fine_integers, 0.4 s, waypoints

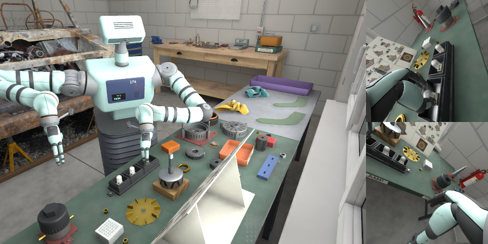R 375 -322 112, -12 0 -99, 99 0 -12, 81, tips 13 -10 103, 18 89 104, 3 90 105. L 452 -10 45, 5 0 -100, -96 27 -5, 11, tips 11 -29 104, 18 -51 105, 6 -53 104. Base. Camera 1235 -213 606, -81 39 -43, 43 90 1
37451,-32170,11222,-21551,-21593,1310,8060,1262,-1036,10329,1783,8899,10428,339,8962,10528,45170,-1018,4474,-18811,24689,-479,1112,1094,-2869,10367,1773,-5139,10455,583,-5342,10442,0,0,0

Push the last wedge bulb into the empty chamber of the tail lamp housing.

37483,-32124,11293,-21559,-21599,1312,8060,1258,-1031,10331,1785,8896,10429,337,8961,10529,45210,-829,4832,-18827,24701,-404,0,1713,-6267,8505,1657,-3348,9740,442,-3619,9661,9,0,0
